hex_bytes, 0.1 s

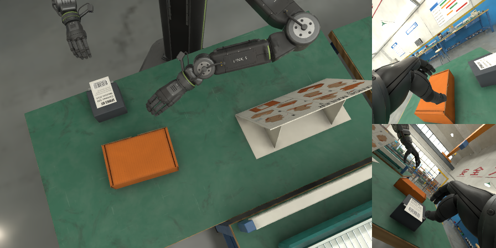R -353 965 578, 23 76 -61, 27 -65 -71, 26, tips 13 20 104, 17 58 105, 4 58 105, -10 59 102, -23 61 92. L -91 924 370, -43 89 -14, 68 42 60, 60, tips 13 -3 104, 17 -76 105, 3 -76 106, -11 -76 102, -23 -77 91. Base. Camera 1927, 0 95 30, 100 0 0

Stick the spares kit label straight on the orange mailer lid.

80478B8BB74A815813B2B7FF8137FF8008008008007F47FF800800800800800800800800800800800800410800800800800800800800800800800800800800800800800800800
